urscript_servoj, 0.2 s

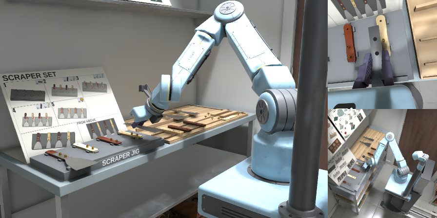R joints 39 49 64 137 65 -63 138, 539 56 84, 71 1 -70, 0 -100 -1, 20. Torso joints 523. Base. Camera -248 843 363, 64 -74 -20, -76 -65 0
servoj([0.6861, 0.8482, 1.1168, 2.3888, 1.1318, -1.1033, 2.4153])
rq_move(184)
set_torso([0.523])
set_base([0.000, 0.000, 0.0000])

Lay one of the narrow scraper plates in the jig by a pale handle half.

servoj([0.5196, 0.8434, 1.0998, 2.3528, 1.2362, -1.1796, 2.4905])
rq_move(255)
set_torso([0.522])
